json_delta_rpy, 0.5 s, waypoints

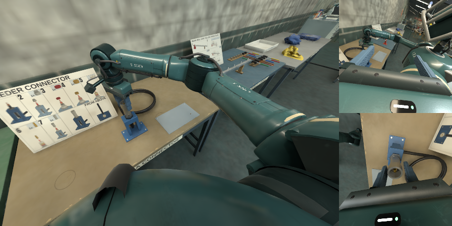R 522 29 202, 0 -1 -100, 78 63 0, 44. L 168 252 498, 45 -89 -7, -89 -45 9, 110. Base. Head -21 47. Camera 104 -28 545, 64 -24 -73, -35 -94 0

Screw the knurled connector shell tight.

{"right": {"position": {"x": -0.5, "y": 0.1, "z": 1.0}, "rotation": {"roll": 0.0, "pitch": 0.3, "yaw": 62.3}, "grip": 0.36}, "left": {"position": {"x": -0.1, "y": -0.1, "z": -0.1}}, "head": {"pan": 0.1, "tilt": 0.0}}
